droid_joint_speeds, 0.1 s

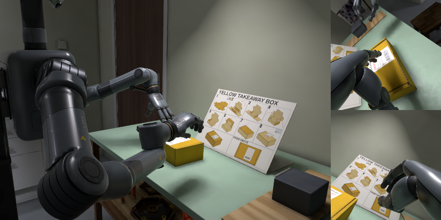R joints -23 61 -15 129 -59 -26 116, 498 -222 971, 74 23 -63, 66 -3 75, 17, tips 17 30 123, 25 64 125, 6 64 125, -14 64 121. L joints 43 38 -34 106 76 -86 -33, 542 59 928, 3 10 -99, -2 99 10, 96, tips 17 36 107, 32 -134 106, 6 -136 115, -21 -135 106. Torso joints 631. Base. Camera -109 -876 1261, 58 78 -23, 80 -60 2

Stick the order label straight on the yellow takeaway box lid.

[0.00, 0.01, -0.01, 0.02, 0.01, -0.02, -0.02, 0.82, 0.000, 0.000, 0.000, 0.000, 0.000, 0.000, 0.000, 0.000, 0.000, 0.000, 0.000, 0.000, 0.00, -0.18, -0.21, -0.10, -0.20, 0.17, 0.05, 0.00, 0.000, 0.000, 0.000, 0.000, 0.000, 0.000, 0.000, 0.000, 0.000, 0.000, 0.000, 0.000, 0.000, 0.000, 0.000, 0.00]
